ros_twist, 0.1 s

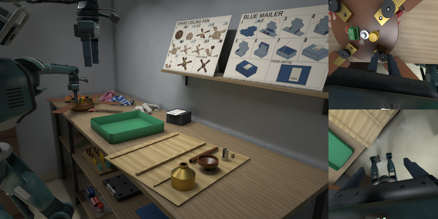R 404 -99 424, 0 0 -100, 0 -100 0, 110. L 98 781 94, 1 0 -100, 33 -95 0, 25. Base. Camera 564 -901 477, 9 96 -26, 100 -10 1

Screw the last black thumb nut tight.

right_twist: {linear: {x: 0.000, y: 0.000, z: 0.000}, angular: {x: 0.00, y: 0.00, z: 0.00}}
right_gripper: {position: 0.110}
left_twist: {linear: {x: 0.003, y: -0.002, z: -0.002}, angular: {x: 0.01, y: 0.00, z: 0.03}}
left_gripper: {position: 0.000}
cmd_vel: {linear: {x: 0.000, y: 0.000}, angular: {z: 0.00}}
